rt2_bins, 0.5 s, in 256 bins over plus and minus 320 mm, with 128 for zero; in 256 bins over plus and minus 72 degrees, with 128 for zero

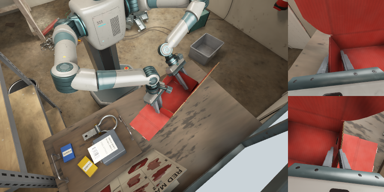R 699 -84 18, 27 7 -96, 24 -97 0, 21. L 697 158 30, 76 13 -64, 19 -98 2, 37. Base. Camera 940 -400 811, -39 33 -86, 64 77 0

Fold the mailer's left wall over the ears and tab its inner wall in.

0 128 128 128 128 128 128 214 128 128 128 128 128 128 205 128 128 128
